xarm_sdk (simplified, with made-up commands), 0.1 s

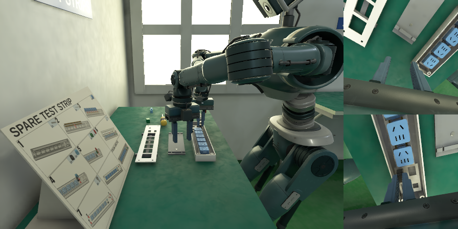R 321 -125 42, 0 1 -100, 100 0 0, 9. L 420 151 87, 0 0 -100, -93 -36 1, 43. Base. Camera 453 887 402, 0 -96 -30, -100 0 0
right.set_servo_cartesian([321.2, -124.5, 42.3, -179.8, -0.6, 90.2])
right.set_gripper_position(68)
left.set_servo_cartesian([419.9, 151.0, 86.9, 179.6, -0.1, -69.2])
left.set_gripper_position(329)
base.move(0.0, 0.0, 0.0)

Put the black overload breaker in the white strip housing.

right.set_servo_cartesian([321.9, -125.2, 40.3, -179.8, -0.6, 90.2])
right.set_gripper_position(0)
